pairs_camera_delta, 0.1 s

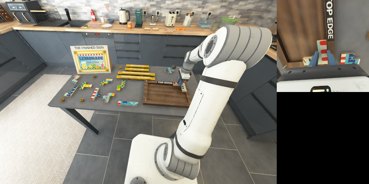R 333 -71 748, 0 64 77, 10 -76 64, 28. Base. Head 9 50. Camera 594, 0 -64 -77

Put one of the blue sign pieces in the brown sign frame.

position x=+0 y=+2 z=+2 rotation rx=+0.1 ry=+0.2 rz=+0.0 grip=-28
